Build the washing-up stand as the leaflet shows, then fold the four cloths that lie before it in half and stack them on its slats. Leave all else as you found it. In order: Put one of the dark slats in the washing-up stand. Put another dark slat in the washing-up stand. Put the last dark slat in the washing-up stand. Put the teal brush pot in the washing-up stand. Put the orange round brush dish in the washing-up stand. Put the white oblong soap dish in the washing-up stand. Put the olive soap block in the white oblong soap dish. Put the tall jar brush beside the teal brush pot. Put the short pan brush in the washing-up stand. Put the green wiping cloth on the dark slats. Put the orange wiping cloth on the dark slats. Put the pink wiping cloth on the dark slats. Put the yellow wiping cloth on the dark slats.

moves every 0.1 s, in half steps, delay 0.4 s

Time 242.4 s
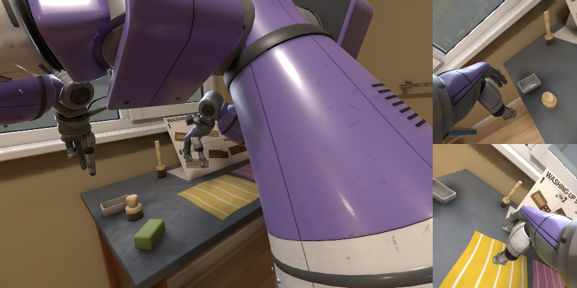C512 R479552431499600500438500578074t515502624i524591625m507591625r490540566e558544413 L416536381500600500564500423067t515494624i524413625m506413625r490459566e410487288

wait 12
E501501
E506510
E511522
E513526
hold
hold
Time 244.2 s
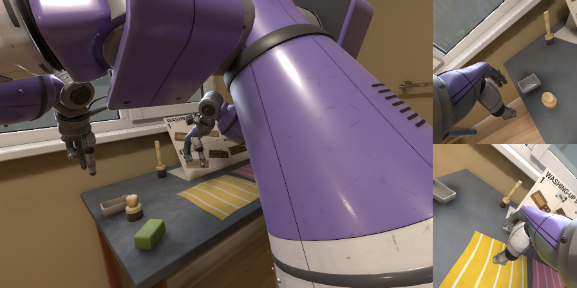C512 R479552431499600500438500578074t515502624i524591625m507591625r490540566e558544413 L416536381500600500564500423067t515494624i524413625m506413625r490459566e410487289

hold
hold
hold
hold
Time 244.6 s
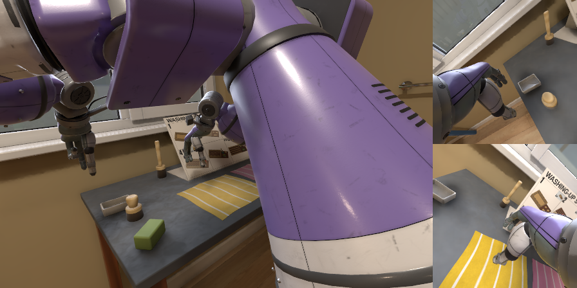C512 R479552431499600500438500578074t515502624i524591625m507591625r490540566e558544413 L416536381500600500564500423067t515494624i524413625m506413625r490459566e410487289

hold
L500504506t500504500i500496500m500496500
L499508511i500495500m500495500
L499514520
L498522528
L497530540500502500500
L495536549
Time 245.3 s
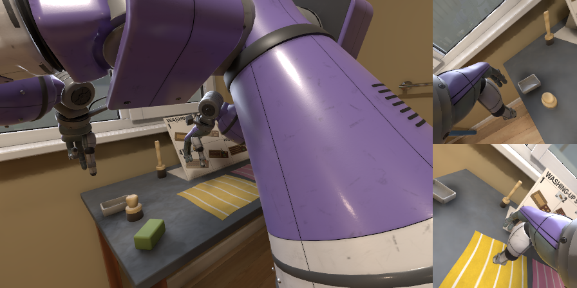C512 R479552431499600500438500578074t515502624i524591625m507591625r490540566e558544413 L416536381500600500564500423071t515496624i524411626m506411625r490459566e410488289

L496538554500502500500
L495540555
L495540552501502502500
L496540551501502502500
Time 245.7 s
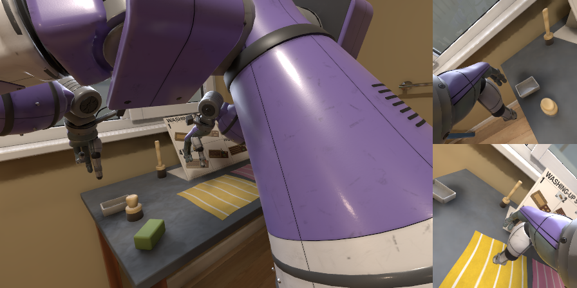C512 R479552431500600500438500578074t515502624i524591625m507591625r490540566e558544413 L416542388500600500563500423075t515498624i524408625m506408625r490459566e409491295

L497542545
L496546538500502500500e506520537
L498552525e507520526
L498556515e509524516
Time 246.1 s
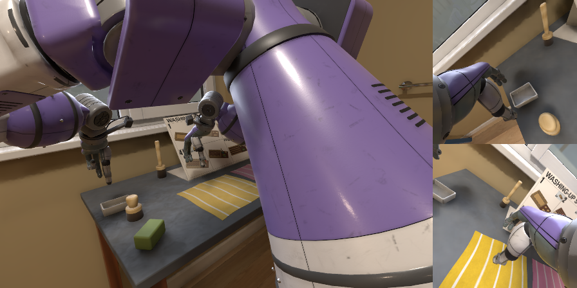C512 R479552431500600500438500578074t515502624i524591625m507591625r490540566e558544413 L414550400500600500562500422075t515498624i524408625m506408625r490459566e409498306

L500552506e509522508
L500542503
L500528500
L500518500
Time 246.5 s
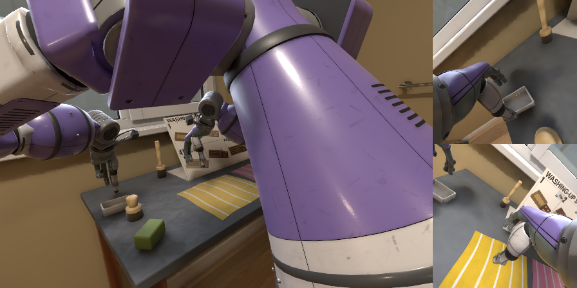C512 R479552431500600500438500578074t515502624i524591625m507591625r490540566e558544413 L414561407500600499561499421075t515498624i524408625m506408625r490459566e410503314

hold
hold
hold
L500504500
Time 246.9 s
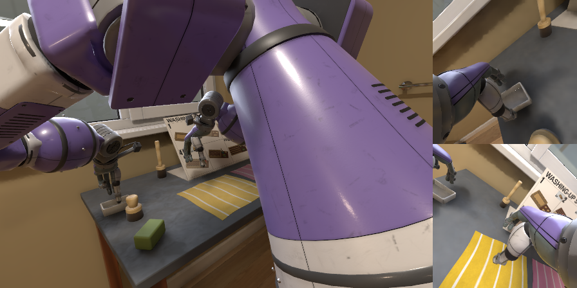C512 R479552431499600500438500578074t515502624i524591625m507591625r490540566e558544413 L414569408500600500561500421075t515498624i524408625m506408625r490459566e412507316

L499510498
L500520500
L498524501
L498522501
L500514500
